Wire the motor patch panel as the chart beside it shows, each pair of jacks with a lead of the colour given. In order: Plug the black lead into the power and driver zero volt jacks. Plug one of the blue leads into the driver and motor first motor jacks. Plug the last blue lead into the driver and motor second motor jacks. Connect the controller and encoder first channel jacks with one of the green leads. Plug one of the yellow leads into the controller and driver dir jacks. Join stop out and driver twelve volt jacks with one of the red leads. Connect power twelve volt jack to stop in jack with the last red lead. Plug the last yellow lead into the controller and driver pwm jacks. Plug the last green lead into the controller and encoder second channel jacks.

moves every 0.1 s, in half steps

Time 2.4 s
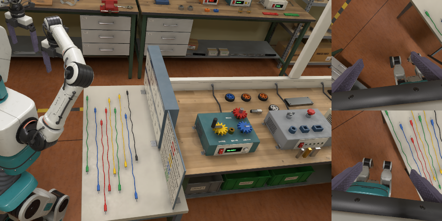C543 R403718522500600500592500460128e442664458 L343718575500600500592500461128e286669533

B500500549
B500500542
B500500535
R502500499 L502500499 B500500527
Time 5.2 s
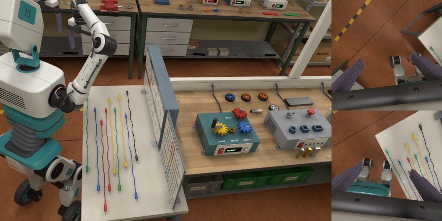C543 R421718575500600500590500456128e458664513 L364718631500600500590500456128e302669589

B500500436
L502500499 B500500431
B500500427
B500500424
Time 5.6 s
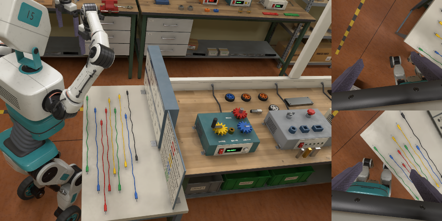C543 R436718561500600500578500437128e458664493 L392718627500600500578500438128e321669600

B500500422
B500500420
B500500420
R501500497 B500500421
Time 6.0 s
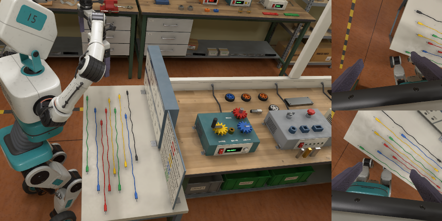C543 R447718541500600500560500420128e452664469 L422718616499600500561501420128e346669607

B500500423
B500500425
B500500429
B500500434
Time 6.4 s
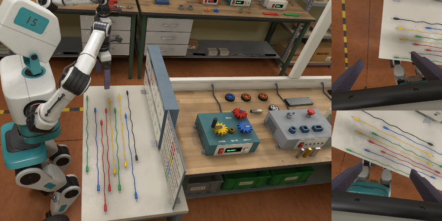C543 R454718520500600500541500409128e442664449 L446718599500600500541501409128e371669608

R499500503 B500500439
B500500444
B500500451
B500500458
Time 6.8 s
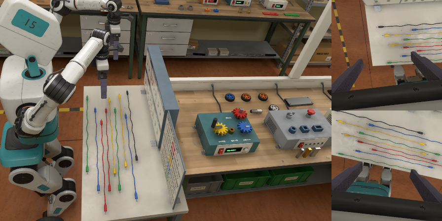C543 R455718505500600500525500403128e431664436 L460718584500600501525501403128e389669605

B500500466
L499500503 B500500474
B500500483
R499500503 L499500503 B500500492
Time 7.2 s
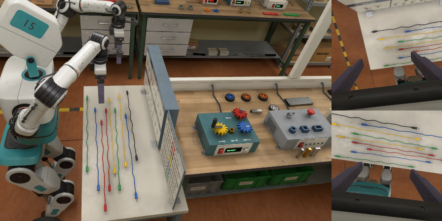C543 R455718498500600500518500402128e425664431 L465718577500600501518501402128e397669602

hold
hold
hold
hold
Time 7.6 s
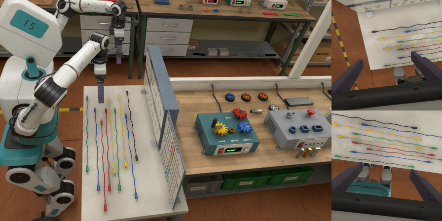C543 R455718498500600500518500402128e425664431 L465718577500600500518500402128e397669602

R501500497499506498460 L499500503502494499460
R502500495497512495460 L499500507505488497460e496502506
R503500487494520492460 L500500513506482495460
R507502483493526490460 L500502518510474493500e491502509
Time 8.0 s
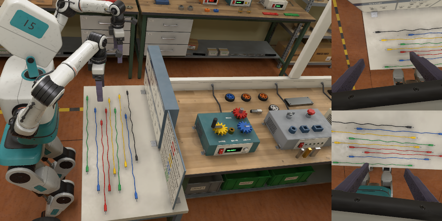C543 R455718496504600497506497400088e423663431 L465718580503600505529504404111e396669603

R514510480492530488460 L503510519512470492460e495506513
R523522478492534488460e504502498 L506522517512468492460e497506513
R535540476492534488460e515510499 L511540517512466492460e501508511
R546552475492534488466e523514502 L515554517512466492461e511516513
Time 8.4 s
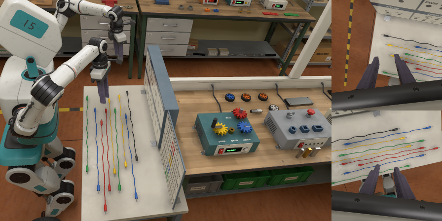C543 R461724491511599488480491402027e422663431 L467724583507599515553509416031e396671606

R550558475491534487500e529516504 L517560516512468492500
R552560474491532487500e529516508 L519560515513468491500e518514505
R551560473491532487500e533520508 L518560514513468491500e523520506
R550562475491534487500e535522512 L518560514511468490500e523518502
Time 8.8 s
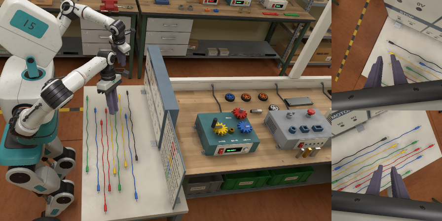C543 R473738485517596478454488412022e429667432 L471738587508596527573513433022e400675607

R550562475492534488500e528518520 L516562514511468490500e528522502
R550560475492532488500e523514524 L516562514512468492500e532522498
R549558474491532487500e534526519 L516560514512468492500e532522493
R549560474491534487500e542536517 L516560514513468489500e536528496
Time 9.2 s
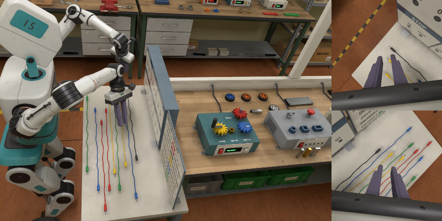C543 R484751480518593467432487428022e436672437 L475752590506593537588512454022e407679606

R549562474491534487500e546542516 L516560514513466489500e537528493
R548560476493532486500e542544517 L516560514512466492500e539532490
R548560476493532486500e542550517 L515560513512468492500e540538491
R548560474491532487500e541552520 L513560514511468490500
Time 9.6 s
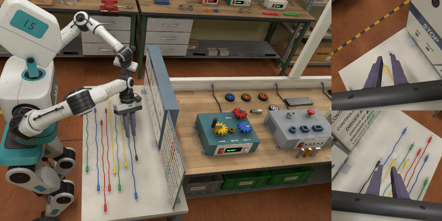C543 R495765474517588456415491449022e446682441 L478765593502588547597509479022e416687604

R544562476491534487500e541560520 L513562514513468489500e538536481
R539564479491534487500e537560522 L511564513513468491500e541548484
R528566484492530488500e531556527 L507566510512470492500e539550485
R515566490492528488500e528558522 L503566505510472493500
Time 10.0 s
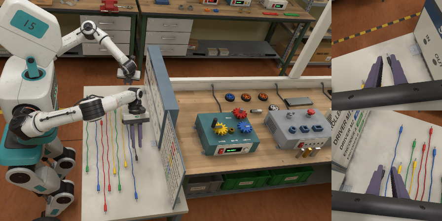C543 R502780469512584446404496473022e455695446 L480780596495584555600503504022e425697600

R506552495495522489500e520548514 L501552502508478494500
R501534497496514493500e510526511 L500534500505486496500
R497516499e504510507 L498516501503494496500
R498504501
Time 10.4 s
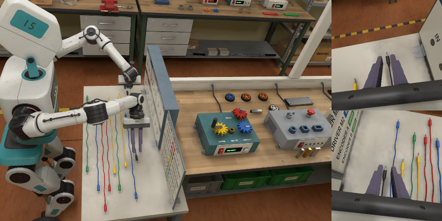C543 R502786469510582443402500482022e458702449 L480786596492582557599500514022e429701597

hold
L500500500
R501504502 L500504500
R501522502 L500522504500498500500e504522509
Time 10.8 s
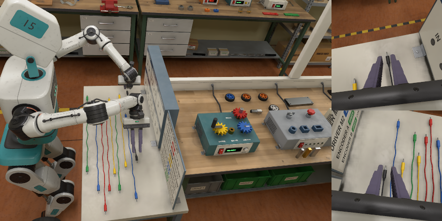C543 R503787469511582444402500481022e458702449 L480787596492582557599500514022e429702597

R501542502500502500500 L500544509500496500500e509542513
R502556504e513544505 L501558511500494500500
R502558504500502500500e513550500 L500558509500494500500
R501542502 L500538504
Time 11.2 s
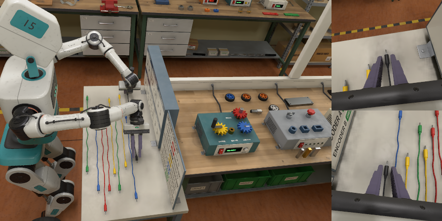C543 R503799470509582443401499483022e460711450 L480799598489582557598500518022e431710598

R501520502 L501518502
R500506500 L500506500
hold
hold
R500502500500500500478 L500504500498500501478
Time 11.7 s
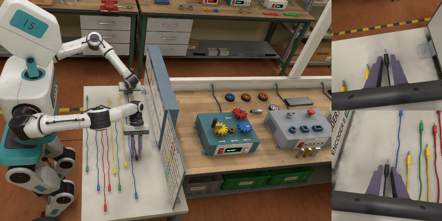C543 R503800470510582443401500483022e461712451 L480800598490582557598500518022e432711598

hold
hold
hold
hold
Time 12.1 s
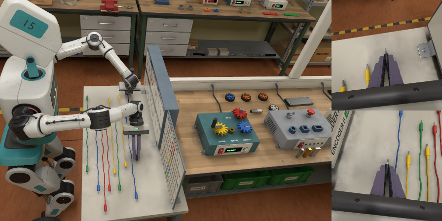C543 R503800470510582443401500483011e461712451 L480800598490582556598500518011e431712598

hold
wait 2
R501486502502496499500 L501488497500506500500
R503468505502488499500 L502468495499512498500
R501448515504480498500 L505442491498520496500
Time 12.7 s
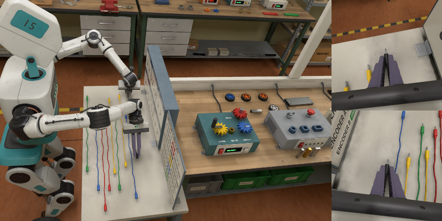C543 R503795471514582445403501476011e460710449 L481795597495582556599499511011e430709599

R499440530504472498500 L506430490496528497500
R499452547505468497500 L509434491496532495500
R497472562505466497500 L510444493497534495500
R495488572505464496500 L510452493497536495500
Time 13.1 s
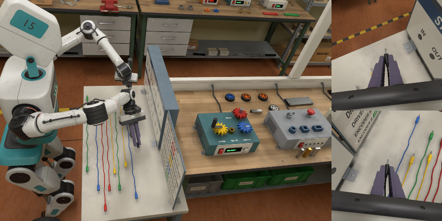C543 R503786482529584454412505453011e458702448 L483781595512584554599495486011e423699605

R493494577505464496500 L507456492496536495500
R492496580507464496500 L507460492496534495500
R492496580507464496500 L510460493496534495500
R492498580507464496500 L509458491496536495500
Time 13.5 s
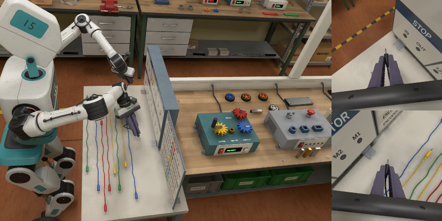C543 R501785500543584468429510431011e457700453 L485772593529585545591490459011e414694613

R492498580507464496500 L507458492496536493500
R492496580505464497500 L507460492496534493500
R490496580505464497500e494494523 L506458490496534495500
R490498580506464495500 L506458490496536495500
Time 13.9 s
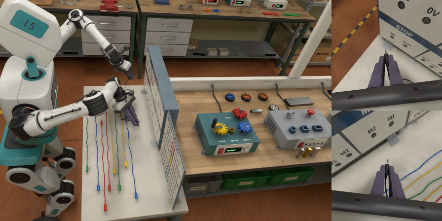C543 R499785518552584484451514414011e456700459 L486762591543584532576485437011e405693621

R490496580506462495500 L506458490497536495500
R489496581507462496500 L506458490496536493500e458502527
R489496581507464496500 L505458488496536495500
R489496581507464496500 L504458489496536495500
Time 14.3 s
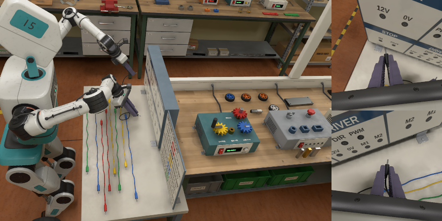C543 R497784536556583504477520405011e455700463 L487753589554583516555480418011e395694627

R490496580507464496500 L506458490496534493500
R498500572507464496500 L513464491496534493500
R508504563505466497500 L522470494496534495500
R525510546505470496500 L533482499496530497500
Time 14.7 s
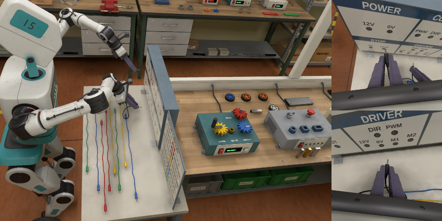C543 R498784551555581522504524403011e456704466 L491745587559581499531476408011e390698632

R536514529505474496500 L541490502497526495500
R536514514505480497500 L537496502497520495500
R526508507504486498500 L526498503498512496500
R511504504 L513498500499506498500
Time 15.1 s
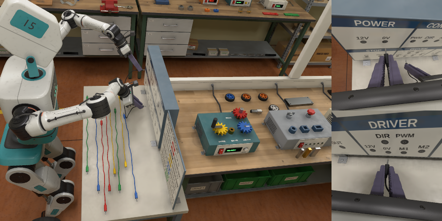C543 R504786555553579531517526405011e458708464 L498745588560579489518474405011e392701632

hold
R500500500 L500500500
hold
hold
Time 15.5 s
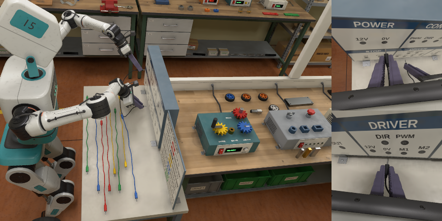C543 R504786555553579531517526405011e458708464 L498744588561579489517473405011e392701632

hold
hold
R515500504 L515502504501500502500
R529500508 L529502506
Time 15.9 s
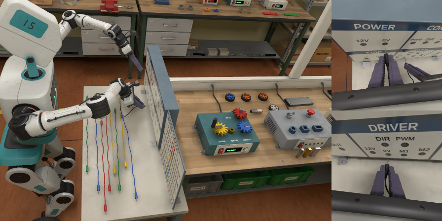C543 R507786555553579531517526405011e458709464 L500745588560579489517474405011e393701631

R530500507 L529502506
R523498506 L522500505e511494490
R520498504 L518498505501500497500
R521500503 L521500506
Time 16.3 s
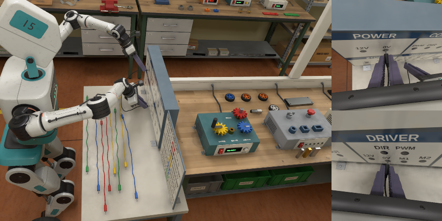C543 R511786556552579531517526405011e458711466 L504745589560579489517474405011e397700629

R529500499501500497500 L524500508
R530500497500502496500 L527500509500498496500
R535500494 L528500511
R539502494499504494500 L530500512501498493500
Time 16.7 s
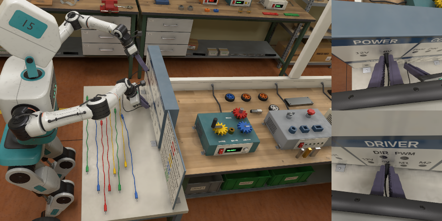C543 R513787557552580531518526405011e458713466 L507745589560579488517474405011e399700628

R532502493 L523500511
R530500494
R519500497501502497500 L512500507503498496500
R506500499 L504500503501498497500
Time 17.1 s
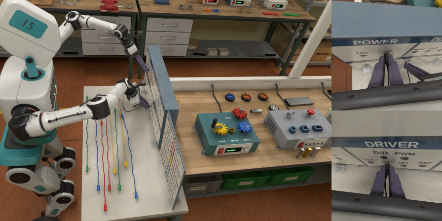C543 R513787557552579531518526405011e458713466 L507745589560580489517474405011e399700628

R504498500501502497500 L501500502501498497500
R504498500
hold
hold
R504498500500500500511 L504500503500500500511
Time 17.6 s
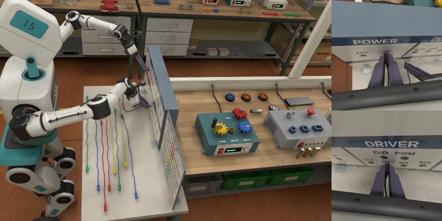C543 R513787557552579531517526405011e458712466 L507745589560579489517474405011e399700628

hold
hold
hold
hold
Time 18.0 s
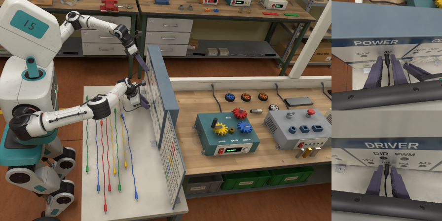C543 R514786557552579531517526405022e458712466 L507745590560579489517474405022e399700628

hold
R497498499 L497496499
R494494496 L493492499
R488484484500502500500 L478484500500496500500
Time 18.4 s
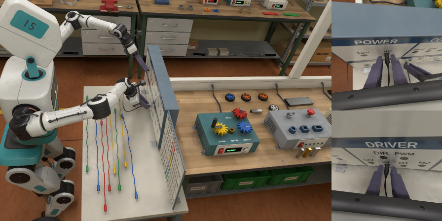C543 R513785556553579531517526405022e458712466 L506744589560579489517474405022e398700628

R477472467500508500500e497462475 L457476503500492500500
R474466443498516501500 L438476506501486502500
R482468418495524503500 L426486508503476505500
R492476402494530505500 L428498502504470507500e466478503
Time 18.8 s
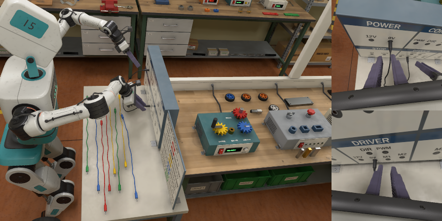C543 R508778542556580522503524403022e457703458 L492739591560580499531476408022e390698631

R496484393494534505500 L437508493504466507500
R498494387494536505500 L453518481504466507500
R500502386494536505500 L474530466505466506500
R503506387494536505500 L490536456505464506500
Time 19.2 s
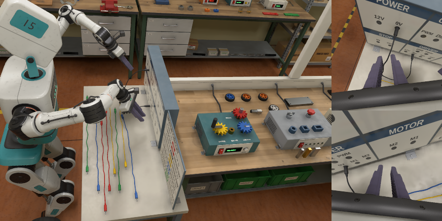C543 R508777517556582504477520405022e456697446 L483744585554582517555480419022e391691628

R500508386493536504500e490484458 L495540449504464507500
R498508387493536504500e490486461 L497540448503464505500
R499508389494536505500e492492457 L495538449503466505500
R499508389494536505500 L497538448503466505500
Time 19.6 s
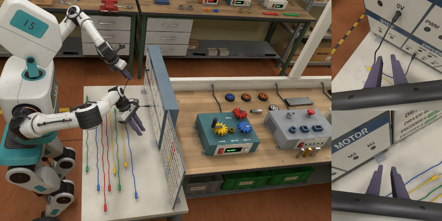C543 R507779492552584486451516414022e454695436 L482753574544584533576485437022e406684613

R496508388493536504500 L497540448503466505500
R496508388493536504500 L494538447503466505500
R497506390494536505500 L494536447503466505500e555502413
R495506391494534505500 L496538446503466505500
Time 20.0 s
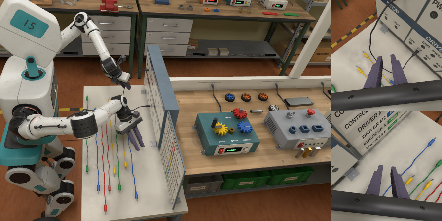C543 R506780467543585469429510430022e451695425 L481761562530584545591490459022e419683594

R497506390493534504500e491520451 L496538446503464505500
R495506391493536504500e491524451 L493538445503464505500
R495508391494536505500e491532451 L493538445503466505500
R496506393493536504500e490534452 L494540447503466505500
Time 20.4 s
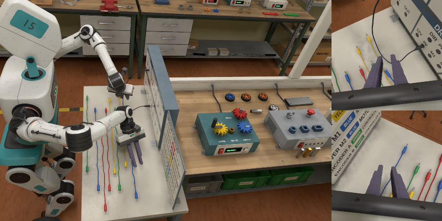C543 R505782443530584455413505451022e449701413 L480770550512584553599495486022e429689575

R496508393493536504500 L494544452503466505500
R499512398495534503500 L494550461503468505500
R502516405495532503500 L494558474504468505500
R505516420495528503500 L496556487504474503500
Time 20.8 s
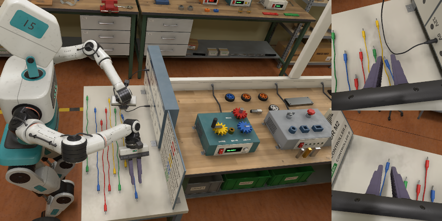C543 R505785421515583446403501475022e446706405 L478782542494582557599499511022e436702561

R506514444496520502500 L496544495502482504500
R503508470496510502500 L497526499501490502500
hold
hold
